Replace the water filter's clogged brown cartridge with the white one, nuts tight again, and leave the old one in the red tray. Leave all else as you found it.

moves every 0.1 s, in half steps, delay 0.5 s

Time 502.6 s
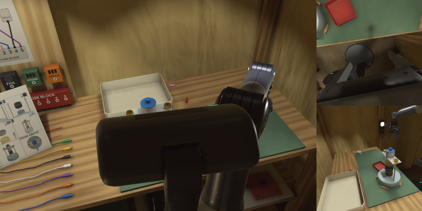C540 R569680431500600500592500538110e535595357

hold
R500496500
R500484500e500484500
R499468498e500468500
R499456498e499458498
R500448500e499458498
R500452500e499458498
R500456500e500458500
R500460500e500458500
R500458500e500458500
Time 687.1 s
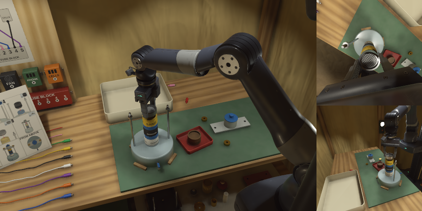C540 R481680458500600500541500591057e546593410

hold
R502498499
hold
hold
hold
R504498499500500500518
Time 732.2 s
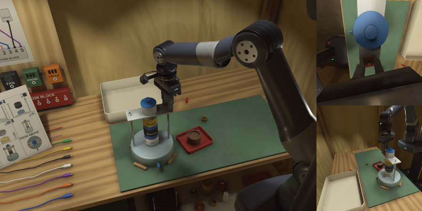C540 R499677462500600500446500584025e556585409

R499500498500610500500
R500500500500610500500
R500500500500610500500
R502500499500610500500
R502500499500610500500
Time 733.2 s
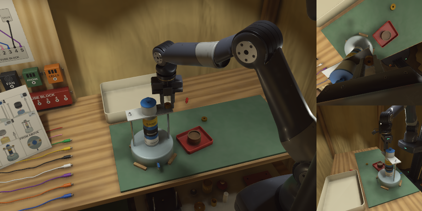C540 R499678462500600500600500495025e556585409

R504500499500610500500
R504500499500608500500
R504500499500608500500
R504500499500602500500
R503500497500564500500
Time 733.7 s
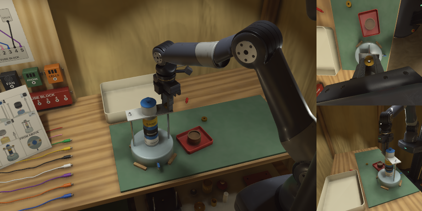C540 R498678462500600500546500411025e556585409

hold
hold
R503500497500500500500
hold
R504498499
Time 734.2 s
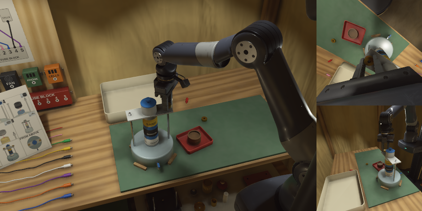C540 R498678462500600500453500412025e556585409

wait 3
R503498497500452500510
R503500497500406500509
R503500497500392500500
R502498499500390500500
R502498499500390500500
R502498499500392500500
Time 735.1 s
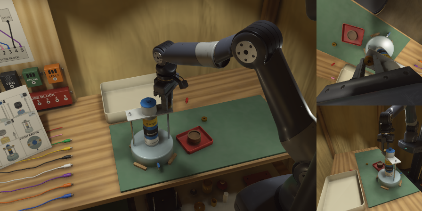C540 R498678462500600500449500414025e556585409

R502498499500392500500
R502498499500390500500
R504498499500390500500
R504498499500390500500
R504498499500390500500
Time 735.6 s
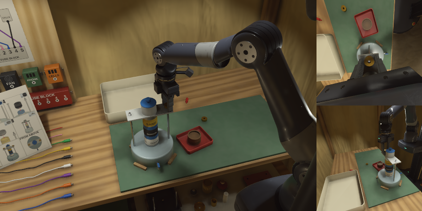C540 R499678462501600500551500414034e556585409

R502498499500392500500
R502498499500390500500
R502498499500388500500
R504498499500390500500
R504498499500392500500
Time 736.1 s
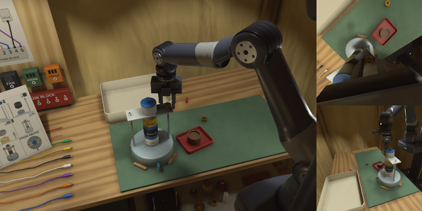C540 R499678462501600500600499501034e556585409

R502498499500392500500
R501498497500390500500
R501498497500388500500
R504498499500390500500
R504498499500390500500
